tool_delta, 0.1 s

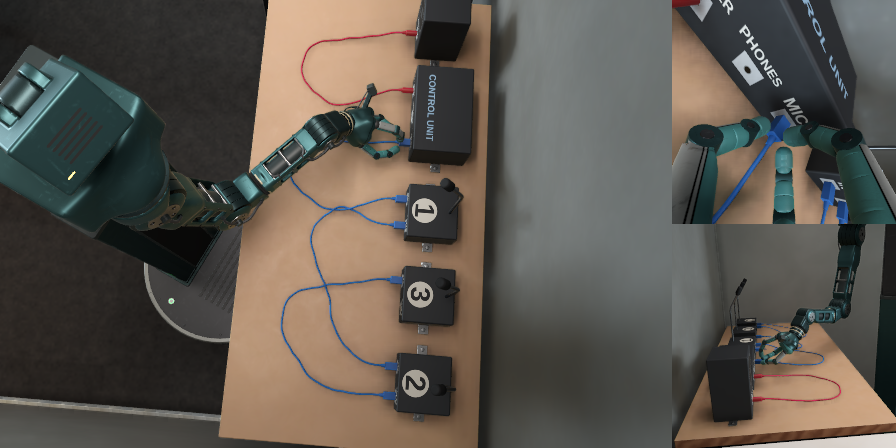R 151 1435 519, 86 50 -12, 13 -43 -89, 20, tips 0 -24 152, 7 4 145, -20 11 151. Base. Camera 1487, 0 98 21, 100 0 0

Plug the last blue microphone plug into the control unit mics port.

R508506468502496499527t500490500i519511507m491505501 B500500500
